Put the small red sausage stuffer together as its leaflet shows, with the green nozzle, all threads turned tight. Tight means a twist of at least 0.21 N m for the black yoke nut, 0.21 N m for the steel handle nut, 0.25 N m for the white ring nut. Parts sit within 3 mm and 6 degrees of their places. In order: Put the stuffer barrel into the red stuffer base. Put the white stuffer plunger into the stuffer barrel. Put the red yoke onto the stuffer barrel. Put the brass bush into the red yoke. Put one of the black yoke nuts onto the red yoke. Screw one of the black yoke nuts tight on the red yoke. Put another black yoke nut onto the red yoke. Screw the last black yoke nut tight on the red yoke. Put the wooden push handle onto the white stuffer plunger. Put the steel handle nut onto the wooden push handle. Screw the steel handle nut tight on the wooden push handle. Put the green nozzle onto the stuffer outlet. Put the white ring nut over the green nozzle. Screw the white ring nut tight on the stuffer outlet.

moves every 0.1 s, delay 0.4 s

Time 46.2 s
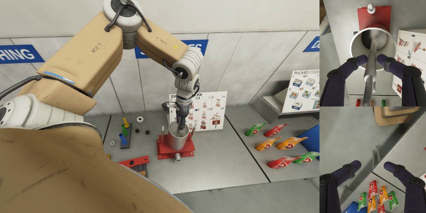C545 R601579236500600500437500577040t500471646i500528646e612495184 L524606331501600495492505600019t500517645i500482646e475508341 E540545

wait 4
L498494499
L498483499
L499470500
L499457500
L496452500499500499500
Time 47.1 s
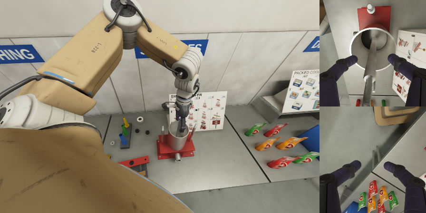C545 R601579236500600500437500577040t500471646i500528646e612495184 L524606331501600495492505600054t500535646i500465646e475508341 E540545

L488459499498500496500
L479477500497500493500
L468506500496500491500e453509516
L462529499496500490500e450523520
L461539497496500491500e452531519
